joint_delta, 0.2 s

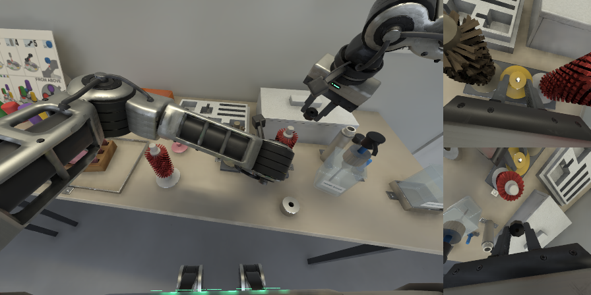R joints 108 60 -98 119 -94 84 -75, 441 -236 186, 31 -1 -95, 68 70 21, 29. L joints 83 -4 -105 102 -139 85 105, 406 -110 46, 62 -10 -78, -15 -99 0, 33. Torso joints 415. Base. Head -1 50. Camera 117 -1 434, 64 -1 -76, -2 -100 0

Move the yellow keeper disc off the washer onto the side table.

R500500500500500500500486 L522505528516526519488467 B500500500
